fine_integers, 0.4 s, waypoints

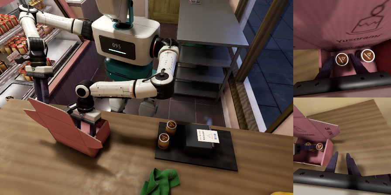R 500 -213 146, 50 21 -84, 1 -97 -24, 32. L 552 39 50, 38 1 -93, 1 -100 0, 64. Base. Camera 812 452 767, -63 -27 -73, -40 91 1
49999,-21269,14609,-28057,712,-7529,3235,55206,3947,4959,-30797,-211,-6039,6408,0,0,0

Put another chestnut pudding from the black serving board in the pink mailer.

50008,-21270,14602,-28059,712,-7525,3235,53983,4888,12306,-30807,-133,-5980,6413,10,-6,0
